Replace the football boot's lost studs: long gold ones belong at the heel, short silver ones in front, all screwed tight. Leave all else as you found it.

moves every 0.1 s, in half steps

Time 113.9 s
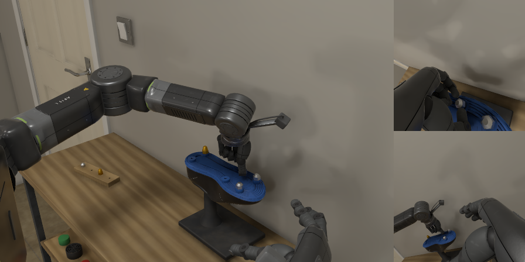C525 R521612387456522587584475549096t515488623i521606624m504606625r487607622l472604602e474655292 L519649494500600500498500400011t518471606i518435607m506456574r490460566l479461559e446595500

hold
hold
hold
Lt500495500i501505500
L500498500500502500500
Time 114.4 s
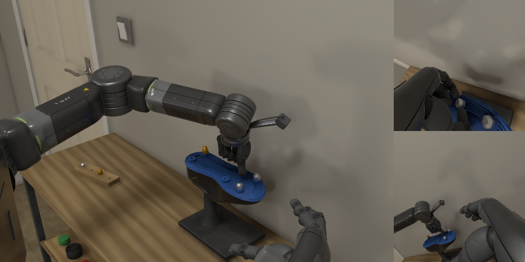C525 R521611387456522587584475549096t515488623i521606624m504606625r487607622l472604602e474655292 L519649494500600500498500400010t518471606i518436608m506456574r490460566l479461559e446595500

L500498500500504500500t500499500i499500500
L498496501500506500500t500499499i500501499m500500499r500500499l500500499
L496496501500508500500t500495498i500503498m500500497r500500497l500500497
L498498501500516500500t501491496i502508496l501500497
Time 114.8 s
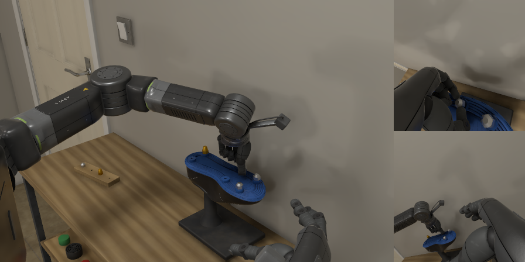C525 R521611387456522587584475549096t515488623i521606624m504606625r487607622l472604602e474655292 L519649494499600500494500400006t518468606i518439607m506456573r490460565l478461558e445595500

L499498503500548500500i501506497m500500497r500500497e465492527
L499498504497582499500t501491496i501507497m500500497r500500497l501499498
L499498504497602499500m500500497l501500498
L501498504500608500500m500500497r500500497l500500498
